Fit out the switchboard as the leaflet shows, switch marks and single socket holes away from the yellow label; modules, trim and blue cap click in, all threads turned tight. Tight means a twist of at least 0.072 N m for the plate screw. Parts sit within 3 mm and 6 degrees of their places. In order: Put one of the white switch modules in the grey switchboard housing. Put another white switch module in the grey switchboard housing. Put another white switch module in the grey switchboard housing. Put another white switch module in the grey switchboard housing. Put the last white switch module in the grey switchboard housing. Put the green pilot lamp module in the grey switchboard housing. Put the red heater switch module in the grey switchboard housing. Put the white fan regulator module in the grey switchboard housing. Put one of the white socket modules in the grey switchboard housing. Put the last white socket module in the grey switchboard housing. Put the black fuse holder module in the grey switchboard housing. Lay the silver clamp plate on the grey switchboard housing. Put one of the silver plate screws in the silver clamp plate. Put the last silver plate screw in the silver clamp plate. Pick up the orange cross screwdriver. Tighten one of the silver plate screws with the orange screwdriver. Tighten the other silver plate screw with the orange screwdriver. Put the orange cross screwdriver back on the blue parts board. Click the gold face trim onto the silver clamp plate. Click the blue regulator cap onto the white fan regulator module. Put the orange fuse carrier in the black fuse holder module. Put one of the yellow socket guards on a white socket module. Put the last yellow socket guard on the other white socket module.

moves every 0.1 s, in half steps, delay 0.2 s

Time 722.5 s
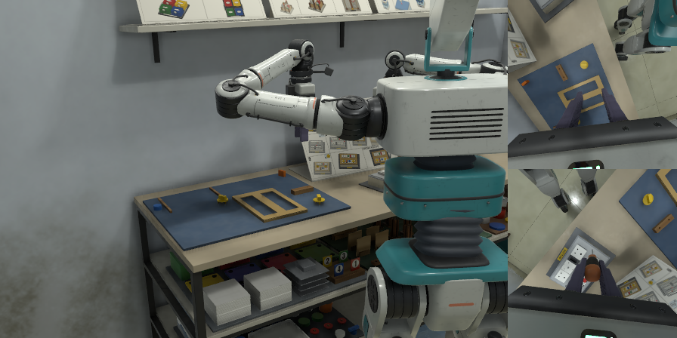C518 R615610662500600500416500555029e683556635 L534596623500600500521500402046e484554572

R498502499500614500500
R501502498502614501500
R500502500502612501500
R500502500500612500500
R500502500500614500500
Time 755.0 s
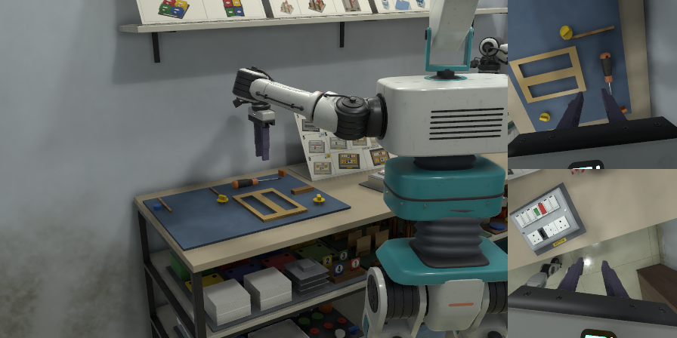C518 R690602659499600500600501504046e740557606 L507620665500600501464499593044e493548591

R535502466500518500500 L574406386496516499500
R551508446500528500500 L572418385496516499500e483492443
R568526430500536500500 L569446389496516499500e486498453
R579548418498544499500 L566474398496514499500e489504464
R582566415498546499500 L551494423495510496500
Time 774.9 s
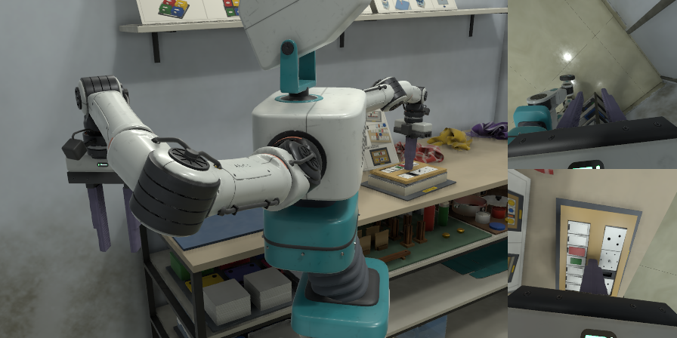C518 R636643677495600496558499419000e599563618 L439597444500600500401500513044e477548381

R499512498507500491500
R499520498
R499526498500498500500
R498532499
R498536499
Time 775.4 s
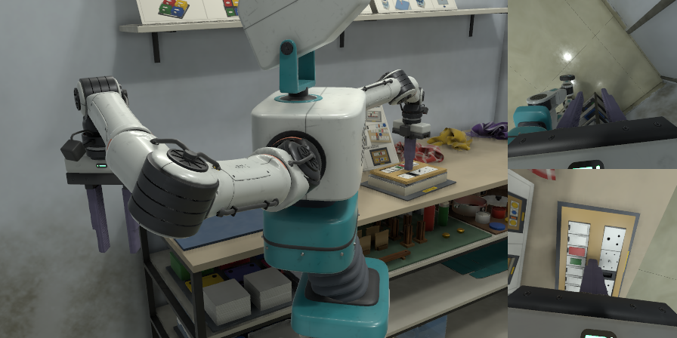C518 R636643677500600501558501418000e603558612 L439597443500600501401500513044e477547381

hold
R498530499
R498518499
R498514499
R499512498
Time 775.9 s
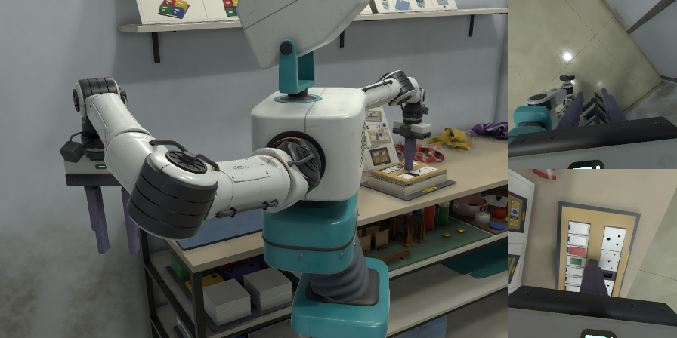C518 R636643677499600501558501419000e603558612 L439597443500600501401500513044e477548381

hold
hold
R500508500
R500506500
R502504499
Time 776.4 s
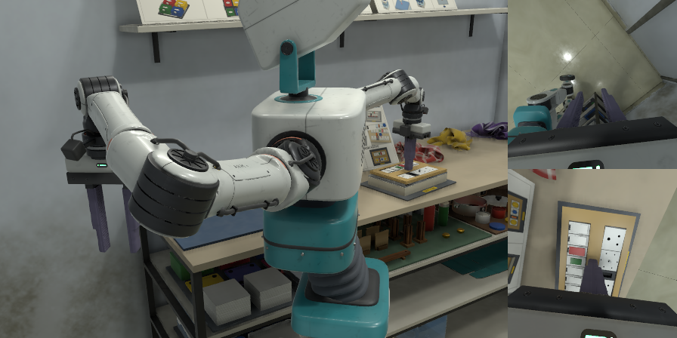C518 R636643677500600501558501419000e603557612 L439597443500600500401500513044e477548381

hold
R501504496
hold
R499504496
hold
R497504497498500499500
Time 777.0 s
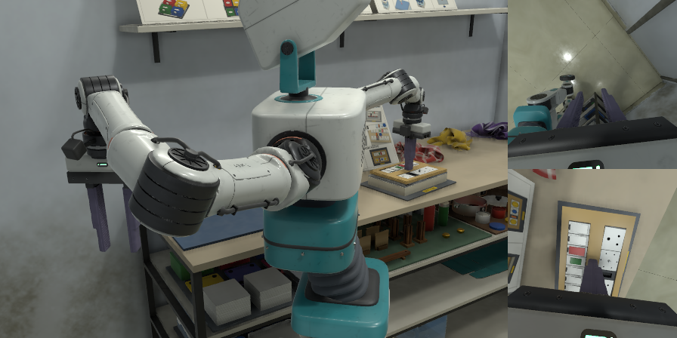C518 R636643677500600501558501419000e604557612 L439597444500600500401500513044e477548381

R496504499
hold
R498504501
R497504503
hold
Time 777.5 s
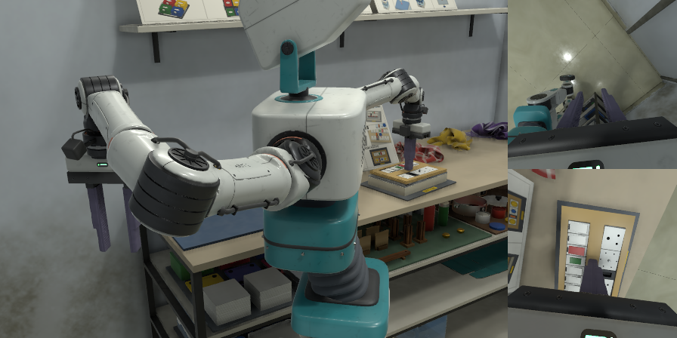C518 R636643677500600500558500419000e603557612 L439597444500600500401500513044e477548381

R499504504
R501504502
hold
R502504501
R501506498
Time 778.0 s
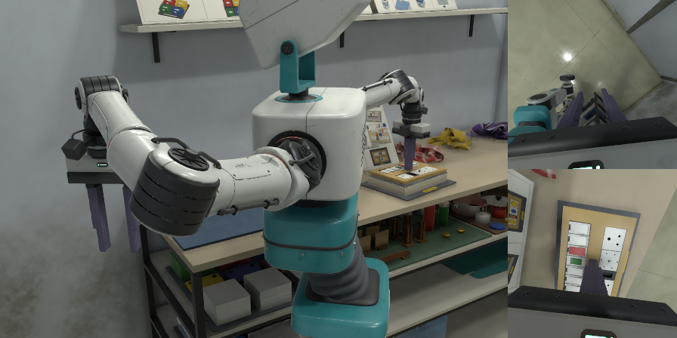C518 R636643677500600500558500419000e603557613 L439597444500600500401500513044e477548381

R501510498
R499516498
R499524498
R499530498
R498538499
hold
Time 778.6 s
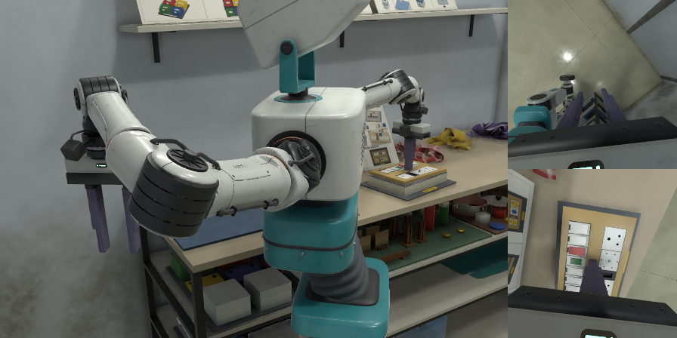C518 R636643677500600501558501419000e603558612 L439597443500600501401500513044e477547381

R498536499
R499524498
R501514498
R501512498
hold
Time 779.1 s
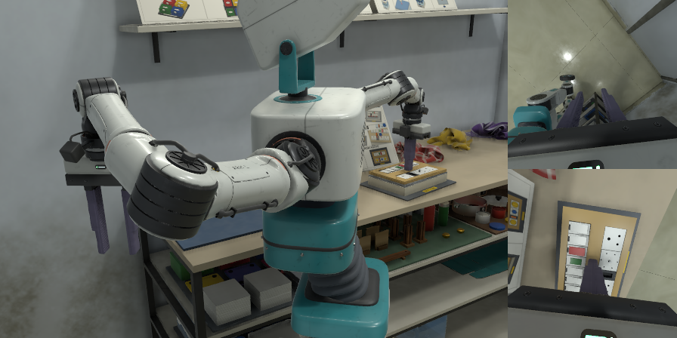C518 R636643677499600501558501419000e603558612 L439597443500600501401500513044e477548381

hold
R502508501
R504506501
R504504499
R505504497
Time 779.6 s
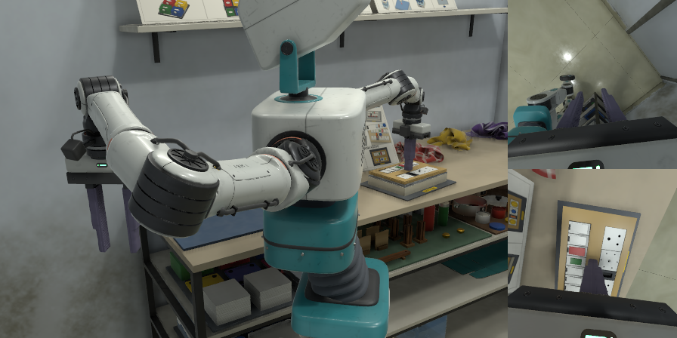C518 R636643677499600500558500419000e603558613 L439597444500600500401500513044e477548381

R504504495
R502504494
R497502497
R494500498
R496500501
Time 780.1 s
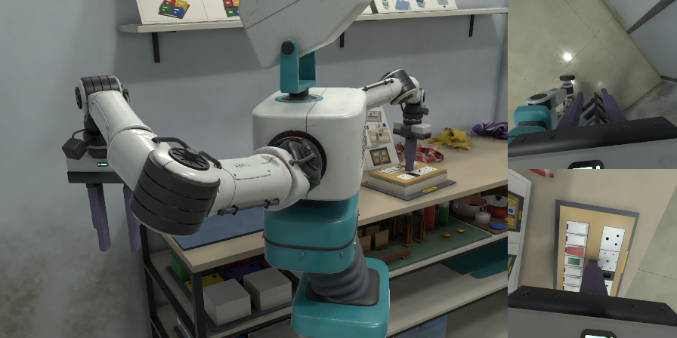C518 R636644676500600500558500419000e604557612 L439597444500600500401500513044e477548381

R497500503
R496500505
R496500505
R499502504
R503502505
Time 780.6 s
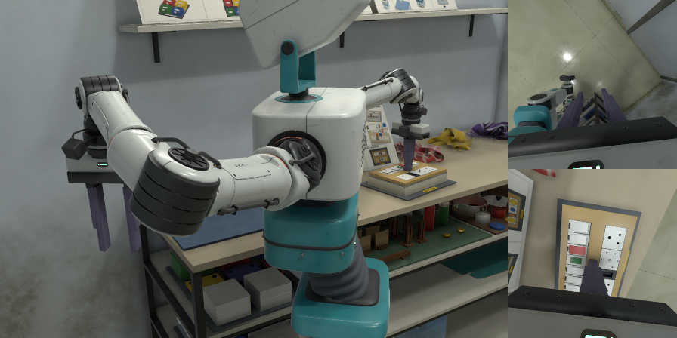C518 R635644677500600500558500419000e603557612 L439597444500600500401500513044e477548381

R505500504
R504500501
R504500499
R505500497
R501504496
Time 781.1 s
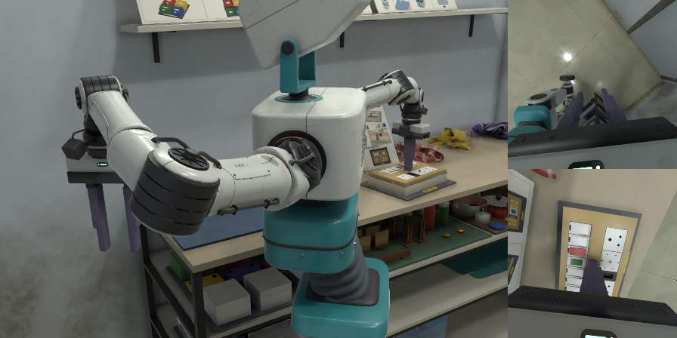C518 R636644678500600500558500419000e603558613 L439597444500600500401500513044e477548381

R497506497
R497512497
R496520499
R496528499
R496536499
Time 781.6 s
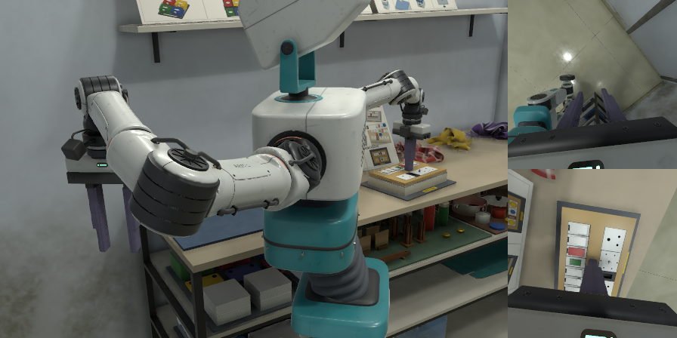C518 R636644677500600501558500419000e603558613 L439597443500600501401500513044e477547381

R497536497
R497534497
R497520497
R495508496
R497504497
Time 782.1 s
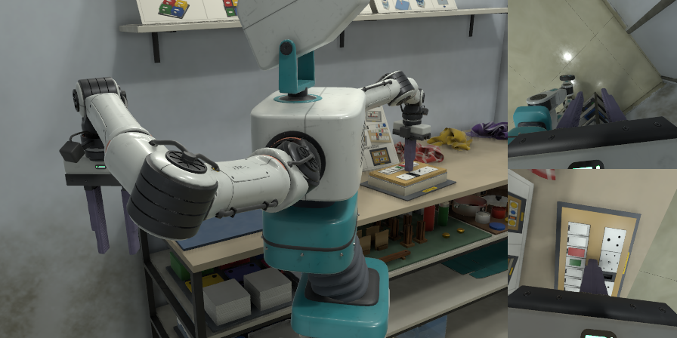C518 R636644677500600501558501419000e603558613 L439597443500600501401500513044e477548381

hold
hold
R496488499
R492472500
R475466499
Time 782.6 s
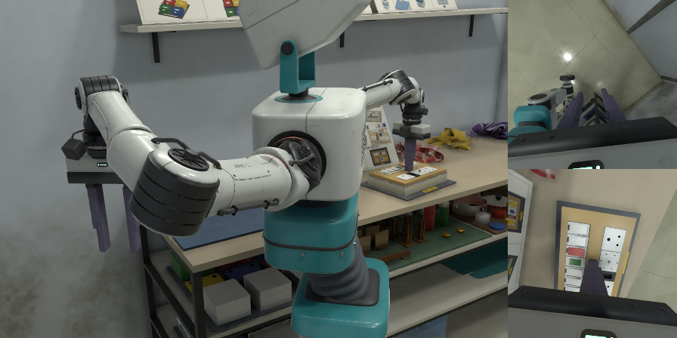C518 R636643677500600500558500419000e603557612 L439597444500600500401500513044e477548381

R450470500
R418484504
R392496507
R376500506e484454499
R369500507e479462507
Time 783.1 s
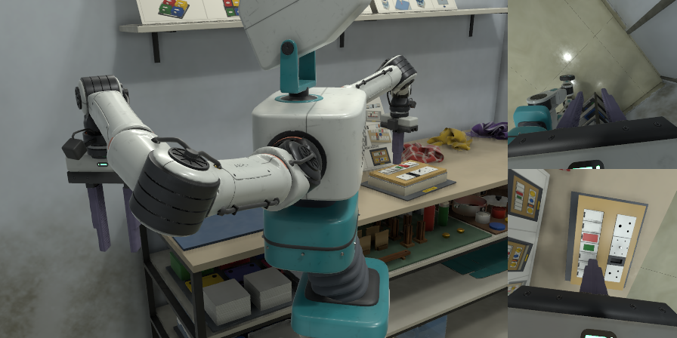C518 R619637678500600500558500419000e602544610 L439597444500600500401500513044e477547381

R368500504e473466513
R366502502e467472520
R367500500e464476523
R369500500e463482527
R370500498e463488529
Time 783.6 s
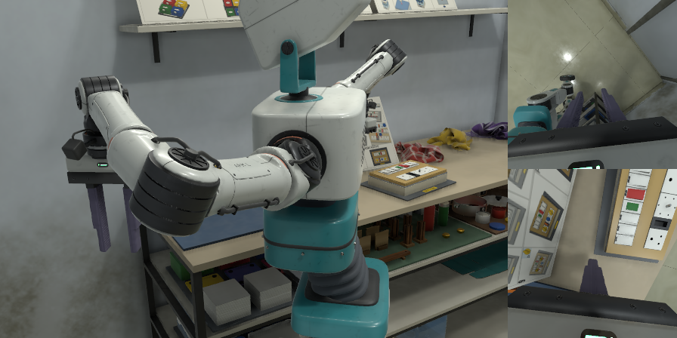C518 R583637679501600500558500419000e594534614 L439597444500600500401500513044e477548381

R371502495e460494530
R372502491e458498532
R370500488e457502534
R371500486e457508534
R374500483e457518536
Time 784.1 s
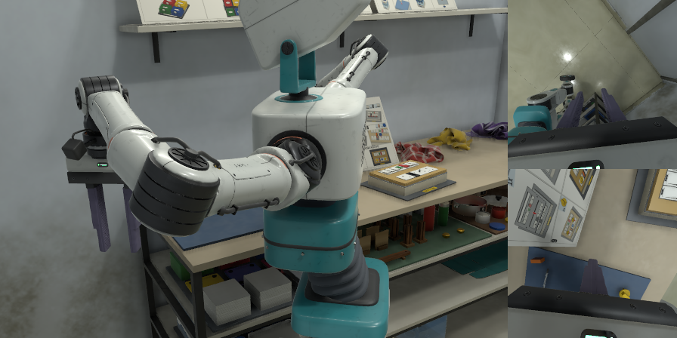C518 R547637678501600500558500419000e582532623 L439597444500600500401500513044e477547381

R375500479
R374500477
R375502473
R375502471
R374500469e451584540
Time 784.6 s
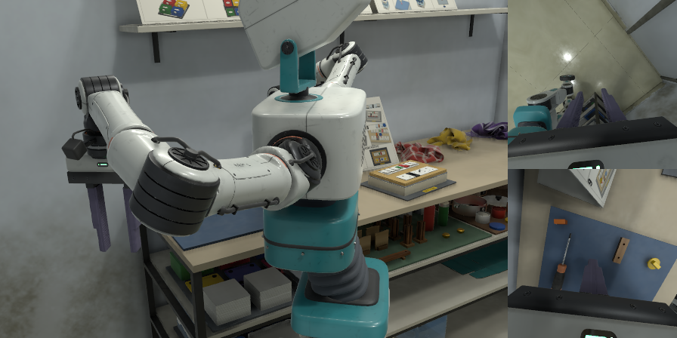C518 R512637672501600500558500419000e569540633 L439597444500600500401500513044e477547381

R375500465e447622539
R383500465e440658529
R391502465e418662512
R388500462e395632495
R378498455e375592486
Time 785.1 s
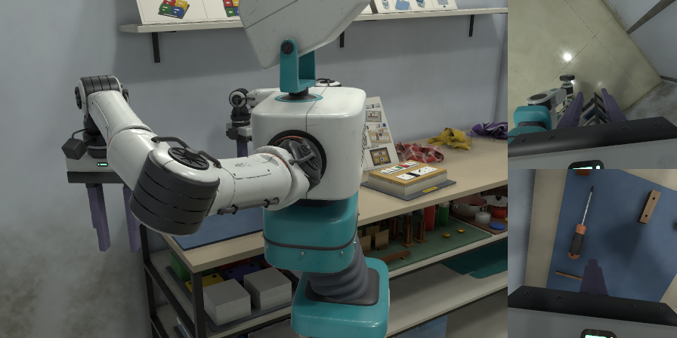C518 R481638662500600499558499418000e552575641 L439597444500600500401500513044e477547381

R377498449
R378498447
R378498447
R378500445
R379500443
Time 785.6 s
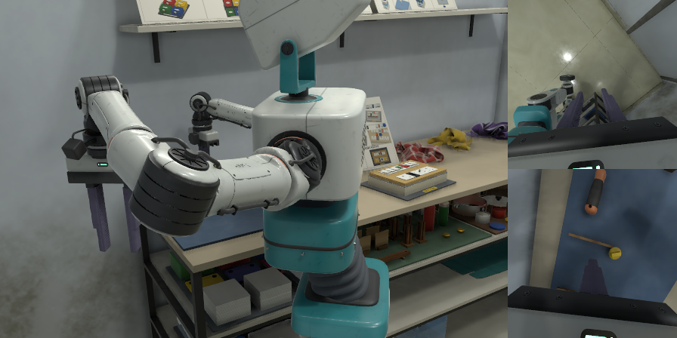C518 R447637649501600499558499419000e518590634 L439597444500600500401500513044e477548381

R379500443
R387502445
R398506450
R421514463
R448522477
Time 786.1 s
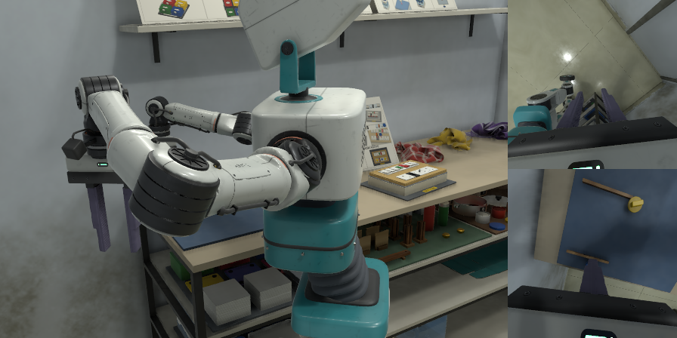C518 R417638633501600499558499419000e488584616 L439597444500600500401500513044e477548381

R474518490
hold
R499502502
hold
hold
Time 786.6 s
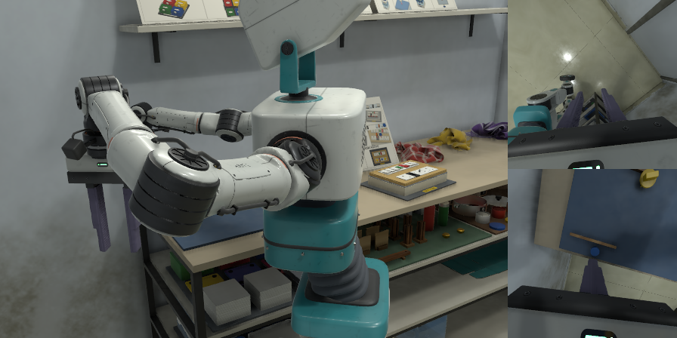C518 R410641630500600500558500419000e481581610 L439597444500600500401500513044e477548381

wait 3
R498500499
hold
R498500499
hold
hold
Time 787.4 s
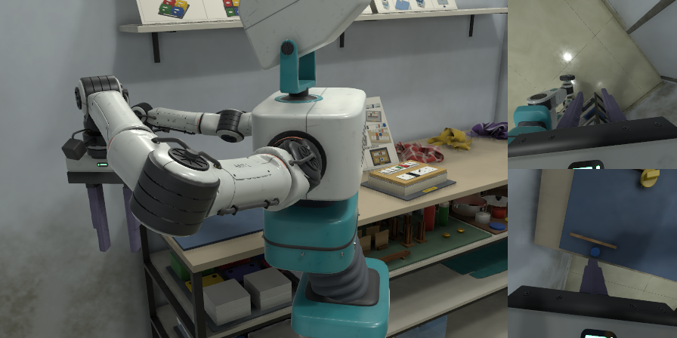C518 R409641630500600500558500419000e481581610 L439597444500600500401500513044e477548381

R500500500500500500540
hold
hold
hold
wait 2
R504504501
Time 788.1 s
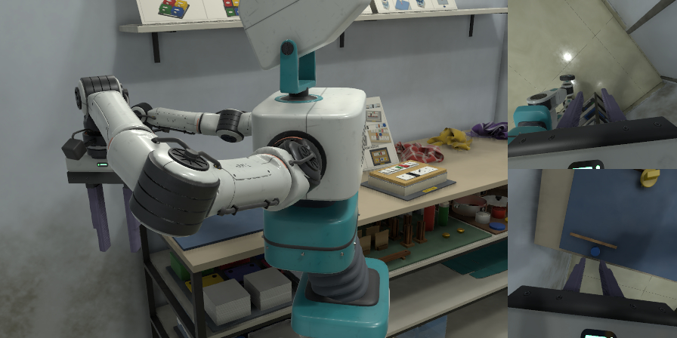C518 R409641630500600500558500419040e481581610 L439597444500600500401500513044e477548381

R513514506
R522528510
R523548508
R515558506
R506550502
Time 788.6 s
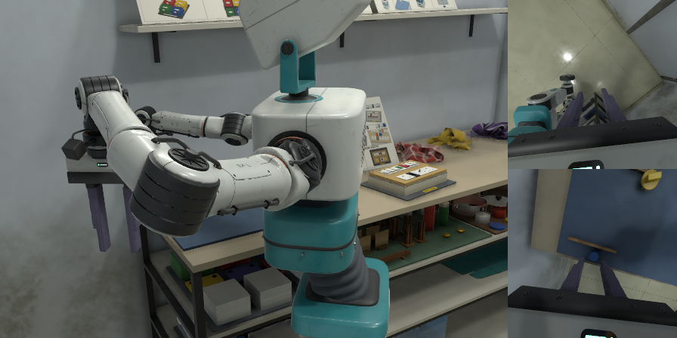C518 R413647632500600500558500419040e486586613 L439597444500600500401500513044e477548381

R502532501
hold
R500502500
hold
hold
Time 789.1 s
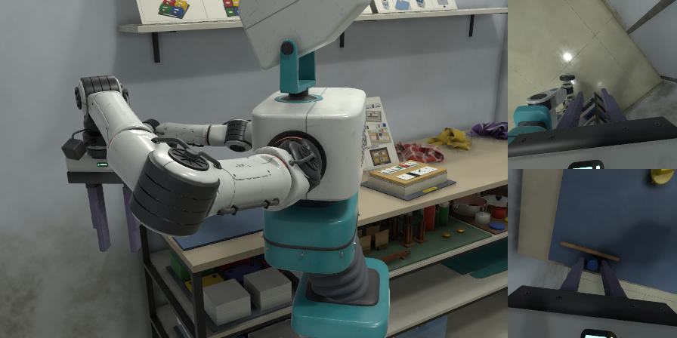C518 R414655632500600500558500419040e486590613 L439597444500600500401500513044e477548381

R500500500500500500460
hold
hold
hold
R500496500
R500480500
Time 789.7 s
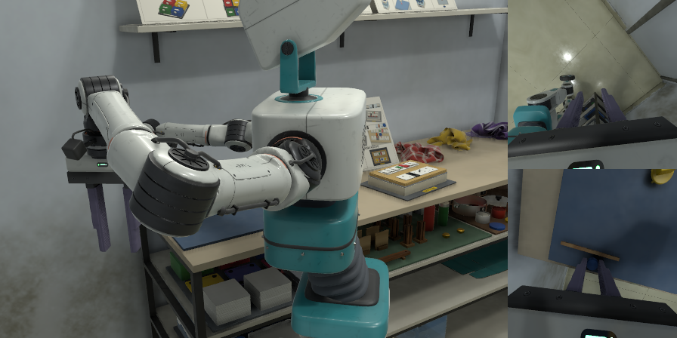C518 R414655632500600500558500419027e487590613 L439597444500600500401500513044e477548381

R500458500
R506432502
R518420503
R544428506
R571450512
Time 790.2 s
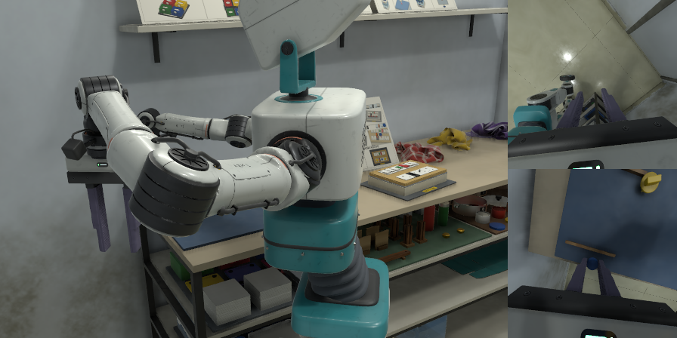C518 R415641632499600500558501419027e488586616 L439597444500600500401500513044e477548381

R599476518
R617494521e613506571
R627502521e626490569
R629502520
R628502519
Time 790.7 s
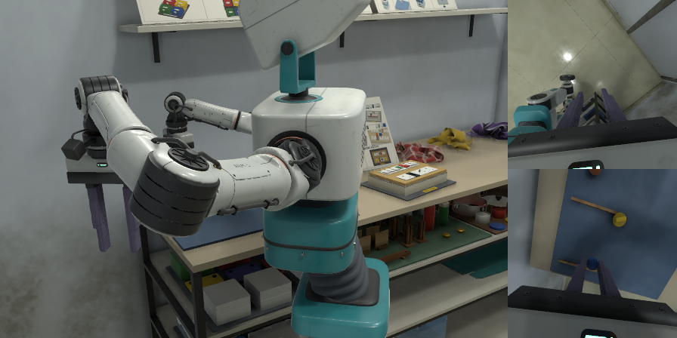C518 R442634637499600501559502419027e515588634 L439597444500600500401500513044e477548381

R627502521
R627502521
R627500521
R627500521
R627500521e611344469
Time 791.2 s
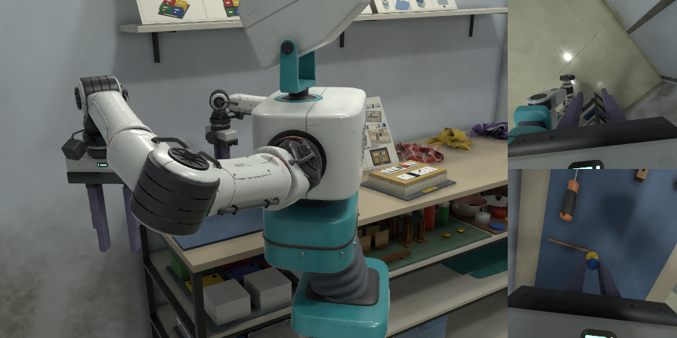C518 R477634643500600501559501419027e552572641 L439597444500600500401500513044e477548381

R627498521
R626498523
R626500523
R625500523
R625500521e564456435
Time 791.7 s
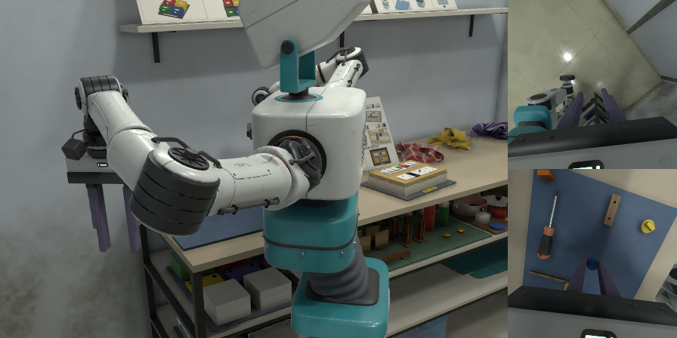C518 R511634648499600500558500419027e577537628 L439597444500600500401500513044e477547381

R627500521e562472436
R627500521e555480439
R626498523e550486439
R625500523e545494444
R625500521e534494452
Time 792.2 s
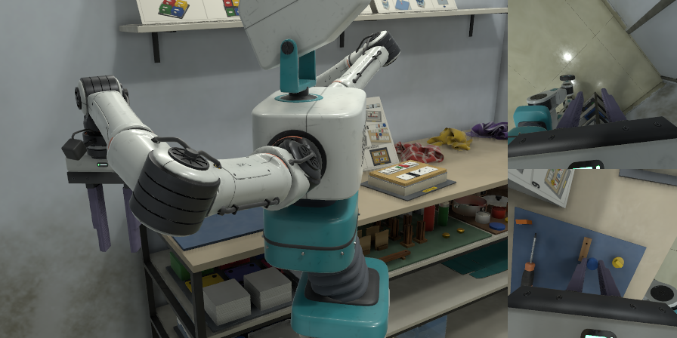C518 R546634654499600500558500419027e594529610 L439597444500600500401500513044e477547381

R627500521
R626498523
R625500523
R625500521
R627500521e512508489
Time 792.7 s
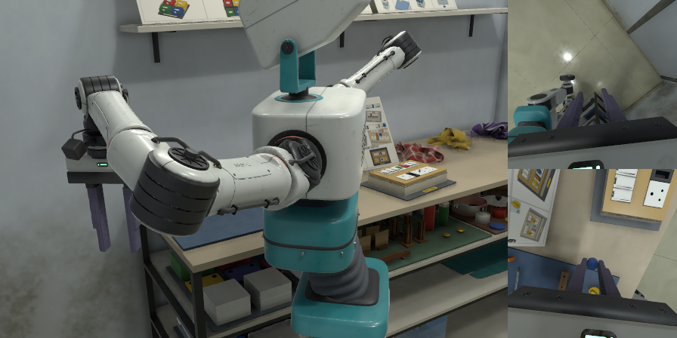C518 R580634660499600500558500419027e603531598 L439597444500600500401500513044e477547381

R626500523e507512496
R625500523e515530500
R625500523e517542505
R627500521e513548514
R623500522e506552523
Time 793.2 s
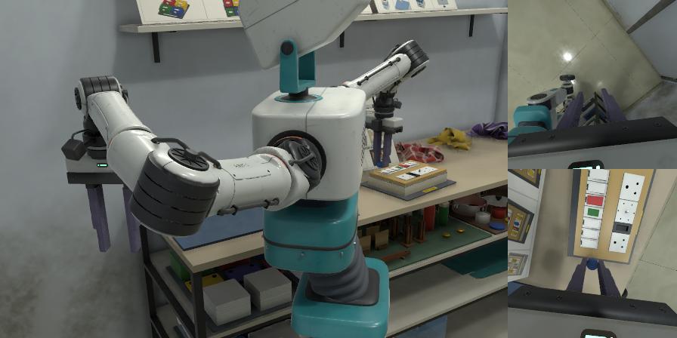C518 R615634666499600500558500419027e607538597 L439597444500600500401500513044e477547381

R611502521e501558534
R593506518
R565514512
R537518508
R515512506
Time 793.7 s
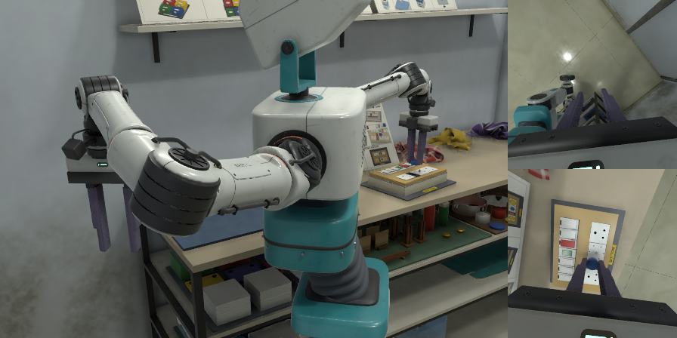C518 R642636670499600500558501419027e607554605 L439597444500600500401500513044e477548381

hold
hold
hold
hold
R500500500
hold
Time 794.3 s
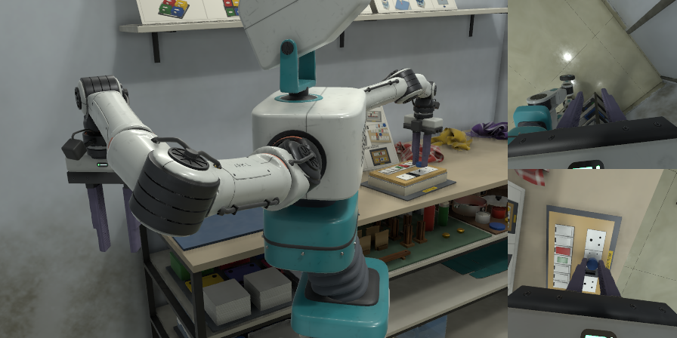C518 R644637671500600500559500419027e607556607 L439597444500600500401500513044e477547381

hold
R502508501
R502516501
R499516502
R500512500
R500508500
R500506500
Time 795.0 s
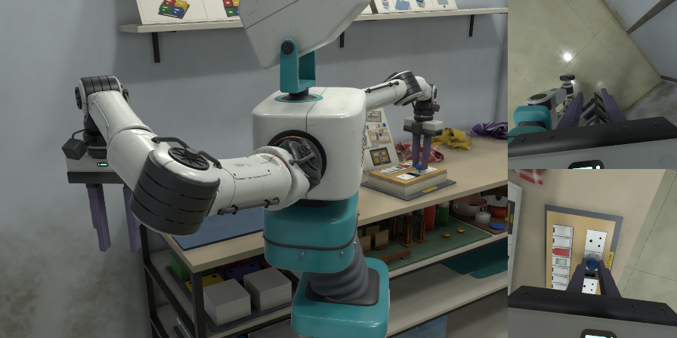C518 R644640671500600500558500419027e607558608 L439597444500600500401500513044e477547381

hold
hold
hold
R500504500
R500508500
R499518502
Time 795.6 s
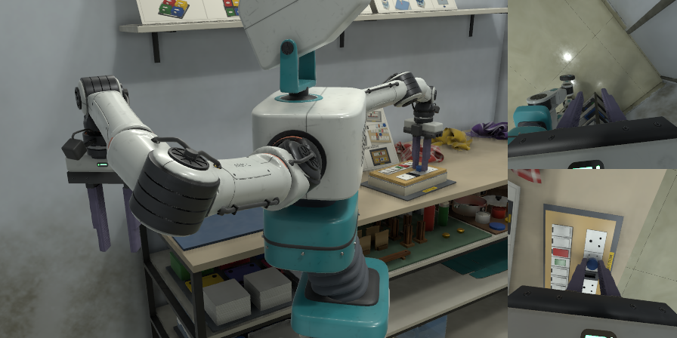C518 R644641671500600500558500419027e607558608 L439597444500600500401500513044e477547381

R500524500
R500522500
hold
R500510500
R500498500
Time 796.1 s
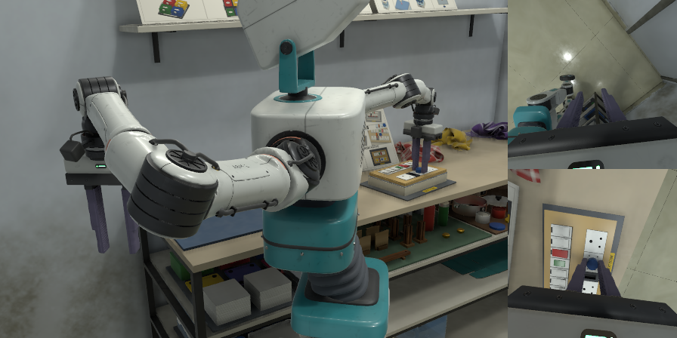C518 R644643671500600501558500419027e606560608 L439597443500600501401500513044e477547381

R500496500
hold
hold
hold
R500496500500500500513
hold
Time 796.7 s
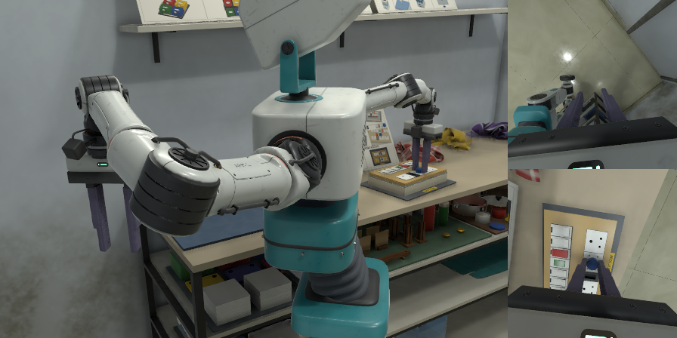C518 R644643671500600500559500419027e607559608 L439597444500600500401500513044e477547381

hold
hold
R500496500
R498484499500498500500
R491472495500494500500
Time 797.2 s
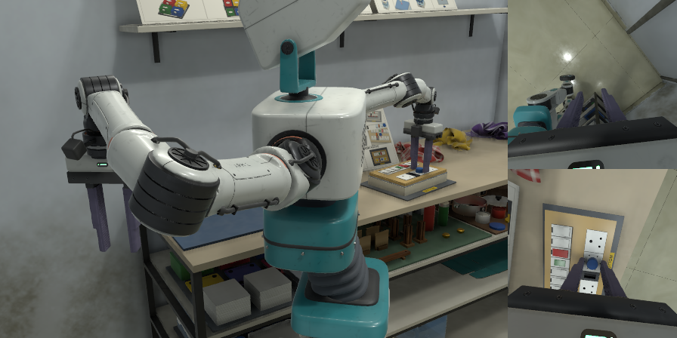C518 R644642671500600500558500419040e607559608 L439597444500600500401500513044e477547381

R471472486500480500500
R449478475500464500500
R426488467500448500500
R412494465500438500500e502432455
R400498463499428502500e469402485
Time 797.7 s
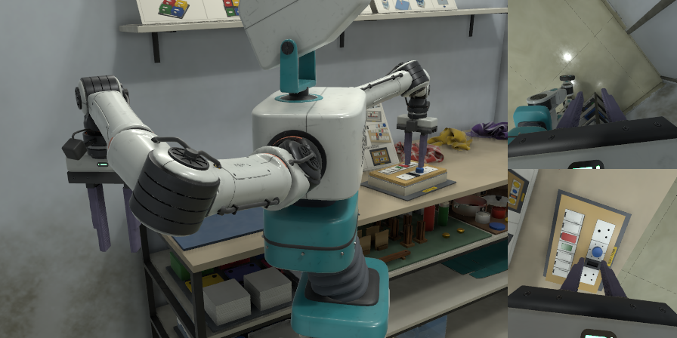C518 R634636666501600500577499437040e610546598 L439597444500600500401500513044e477547381

R385500457499416502500e437382509
R376502454499408502500e422390519
R374502462498404501500e426418521
R377502473498402501500e439446518
R382502485499402504500e461470512
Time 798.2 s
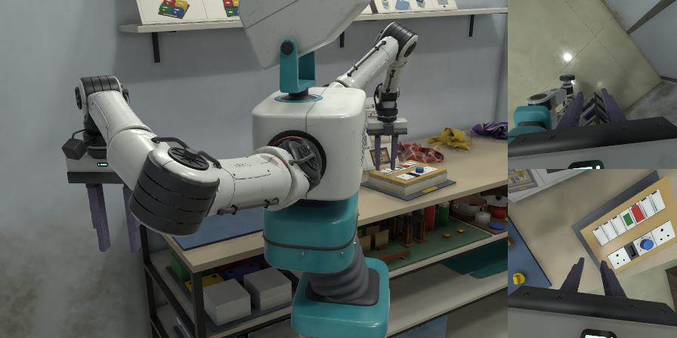C518 R603636656502600500599498511040e594519599 L439597444500600500401500513044e477547381

R384500498499404504500e482490512
R387500512499402502500
R391502525499402502500
R395502539499404502500
R400500553499404502500
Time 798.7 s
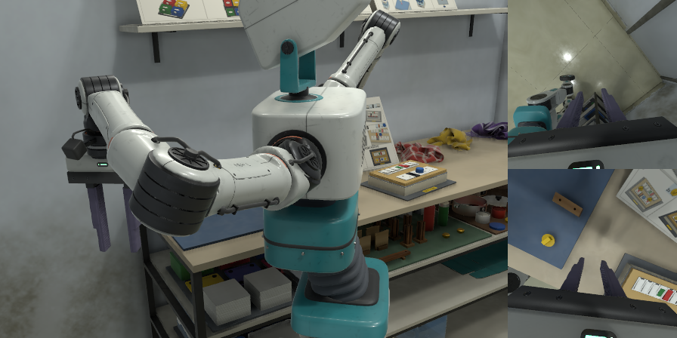C518 R571636656501600500550499586040e587516605 L439597444500600500401500513044e477547381

R405500565500404500500
R408500576500406500500
R411500587499408502500
R414500598499416502500
R416502607502434501500
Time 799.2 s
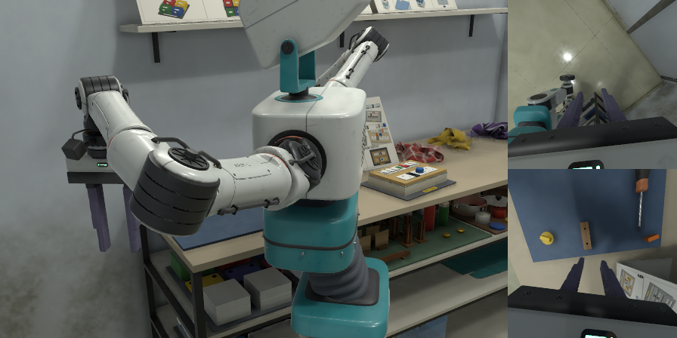C518 R546636675500600500463500593040e582531622 L439597444500600500401500513044e477547381

R420504608502454499500
R429510603502476499500
R443516590502492501500
R463524564
R479528538
